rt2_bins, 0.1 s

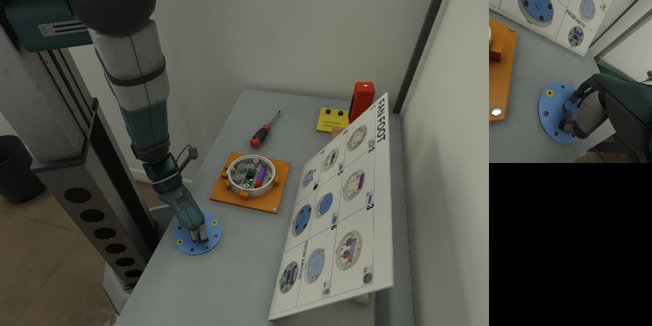R 183 -293 2, 0 0 -100, 35 -94 0, 9, tips 17 30 106, 18 63 108, 6 44 69. Base. Camera 248 -704 632, 11 69 -71, 98 -21 -5

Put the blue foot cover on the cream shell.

0 128 128 128 128 128 128 255 128 127 129 128 129 129 128 128 127 128 128 128
